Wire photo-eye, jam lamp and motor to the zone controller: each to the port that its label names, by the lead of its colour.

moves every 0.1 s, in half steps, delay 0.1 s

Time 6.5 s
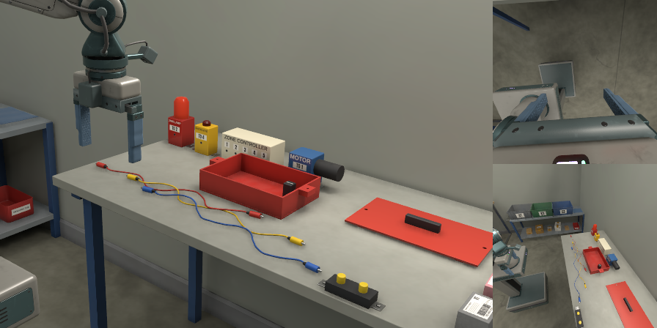C521 R445590484500600500581500441110e360517472

hold
B503500502
B512500506
B525500512
B537501519
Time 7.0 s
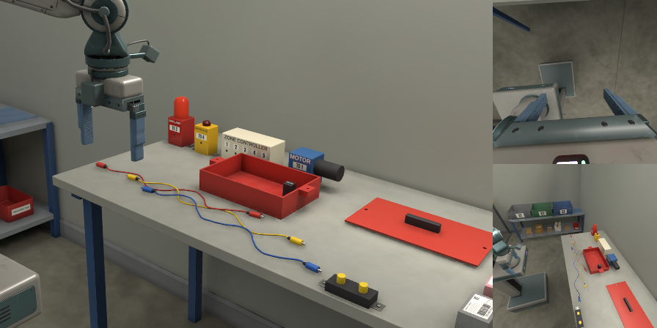C521 R447590487500600500581500442110e361517473

B548501524
B556501527
B562502529
B565502532
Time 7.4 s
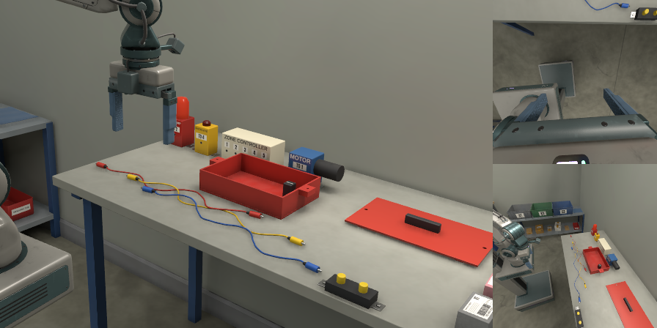C521 R457590510500600500585500448110e372517489

B566502532
B564502529
B560502529
B554502526
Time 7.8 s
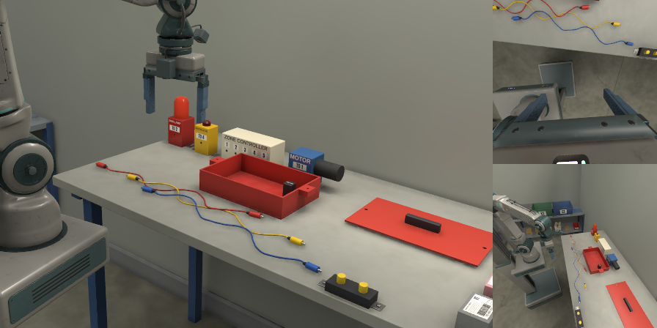C521 R468590543500600500590500456110e385517513

B545501521
B535501516
B523501510
B511500505
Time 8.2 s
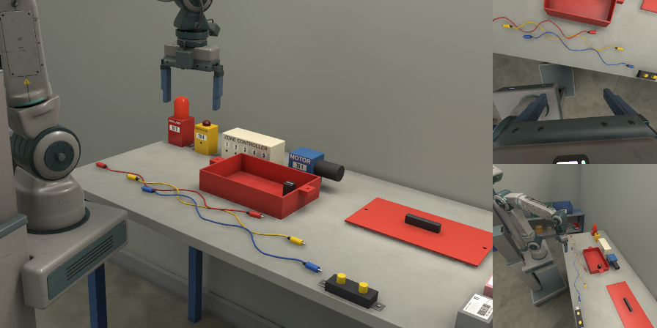C521 R474590565500600500592500462110e393517532

hold
hold
hold
hold
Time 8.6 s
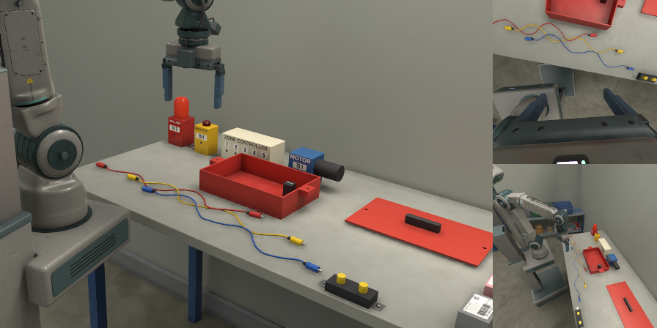C521 R474590566500600500593500462110e394517534

hold
hold
R506510506501508499460
R512522514506518497460
R523540525510534496460
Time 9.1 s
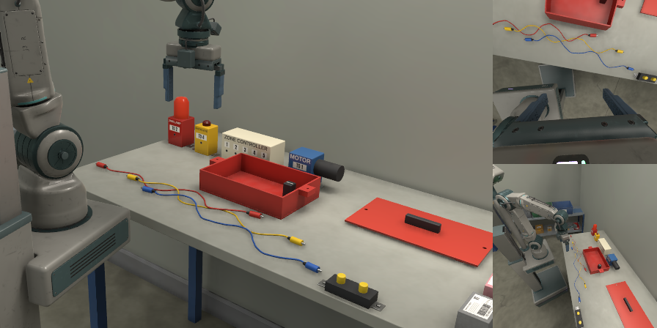C521 R474590566500600501592500460093e394516534

R533558535513548493460
R540572542514558488474
R546576545515562484500
R547576543514564483500
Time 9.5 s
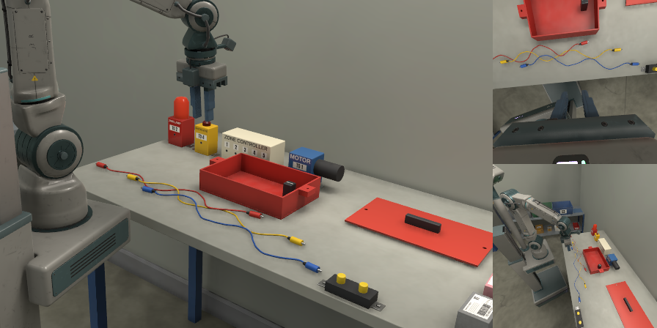C521 R481602573507599508574500433027e399516540

R549578544512564481500
R549580544511564480500
R547580543510564479500
R547580540505562477500
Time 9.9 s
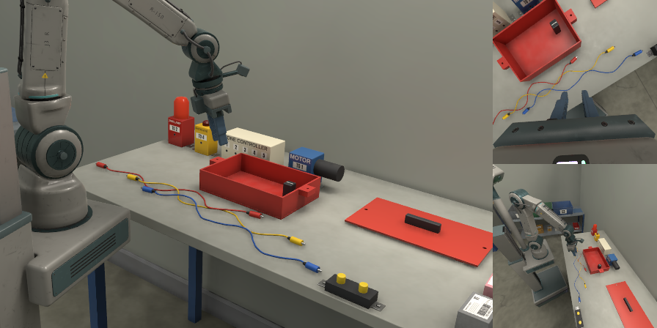C521 R491619582524597509536500407027e408516549

R546578542502562477500e557522594
R546580542501562479500e550534626
R547580537498562479500
R548578525495556482500
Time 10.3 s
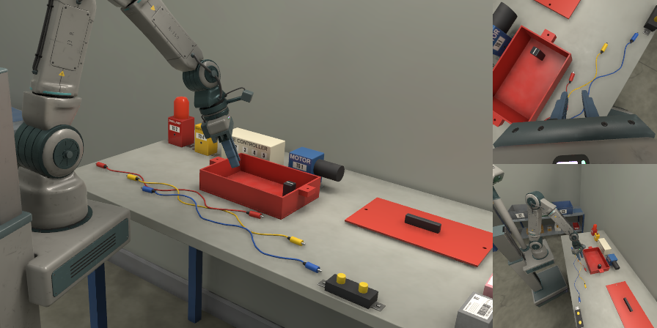C521 R501635591540592496490500400027e420521569

R544570512496548485500
R531548502497532492500
R518526498499516496500
R508510494
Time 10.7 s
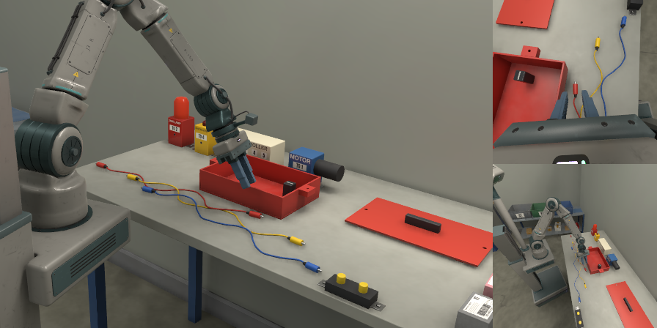C521 R510650594544587479457500410027e426533595

R504506499500502500500
R503502500
hold
hold
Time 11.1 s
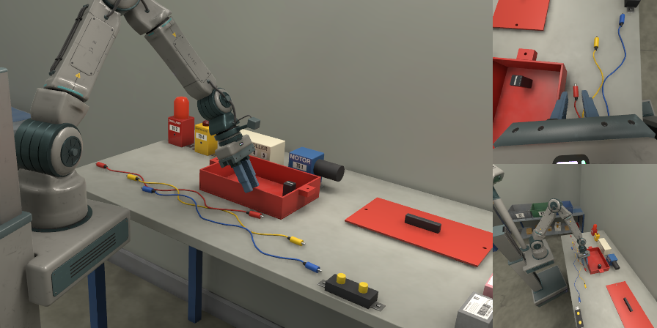C521 R511651594544587477454500411027e427535597

hold
hold
R501508499501500501500
R504518496503500506500
R508534494504502510500
